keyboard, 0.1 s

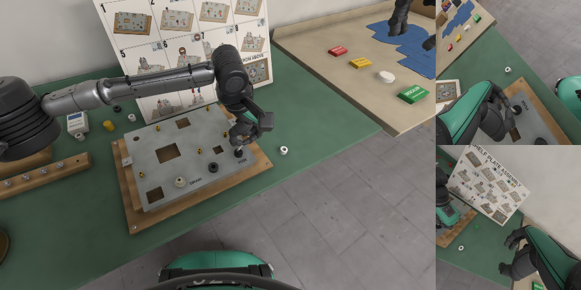R 311 132 309, 3 100 -1, -37 2 93, 36, tips 15 21 125, 24 72 125, 7 72 125, -10 40 66, -21 39 59. L 62 392 277, -27 95 -13, -85 -30 -42, 0, tips 18 -36 106, 19 -53 108, 7 -44 67, -10 -41 60, -22 -40 54. Base. Head -2 47. Camera 471, 0 82 58, 100 0 0

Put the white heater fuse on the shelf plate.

L> d1 f1
